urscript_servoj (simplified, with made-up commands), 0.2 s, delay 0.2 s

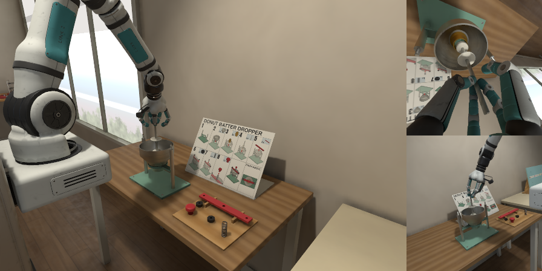R joints -17 15 123 47 26 -77, 536 228 306, 26 42 -87, 53 69 49, 6, tips 0 -7 146, 34 -11 147, 9 10 150, -9 9 149, -34 -11 147. Torso joints 786. Base. Camera -89 -681 609, 68 66 -32, 70 -72 -1
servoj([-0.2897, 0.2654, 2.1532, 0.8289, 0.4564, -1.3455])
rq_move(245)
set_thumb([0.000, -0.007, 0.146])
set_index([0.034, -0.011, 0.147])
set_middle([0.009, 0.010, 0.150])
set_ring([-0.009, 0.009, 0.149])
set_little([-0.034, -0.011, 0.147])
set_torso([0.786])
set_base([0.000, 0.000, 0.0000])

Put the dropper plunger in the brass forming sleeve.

servoj([-0.2903, 0.3332, 2.1554, 0.9281, 0.4161, -1.4560])
rq_move(255)
set_thumb([0.000, 0.002, 0.142])
set_index([0.034, -0.011, 0.146])
set_middle([0.000, 0.001, 0.144])
set_ring([0.000, 0.001, 0.143])
